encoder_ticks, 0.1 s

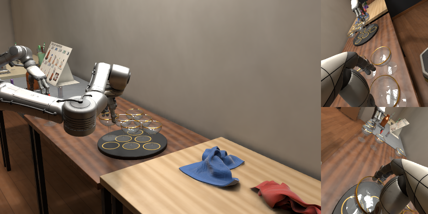R joints 62 52 -50 111 99 -70 -28, 579 -89 155, 0 0 -100, -8 100 0, 78, tips 11 5 134, 25 100 136, 7 99 135, -11 46 60. L joints -27 60 43 137 102 -87 -31, 329 463 140, 0 0 -100, -57 82 0, 100, tips 9 7 134, 26 -109 136, 7 -109 135, -11 -43 71. Torso joints 641. Base. Camera 218 -1542 696, 36 88 -32, 92 -38 0
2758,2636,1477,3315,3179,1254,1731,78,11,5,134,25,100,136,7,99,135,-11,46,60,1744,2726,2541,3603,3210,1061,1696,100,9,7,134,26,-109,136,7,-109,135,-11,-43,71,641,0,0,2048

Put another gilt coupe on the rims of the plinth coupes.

2747,2632,1472,3313,3170,1260,1721,63,10,22,134,25,91,136,7,90,135,-11,46,60,1743,2726,2541,3603,3210,1061,1696,100,9,7,134,26,-109,136,7,-109,135,-11,-44,71,642,0,0,2048
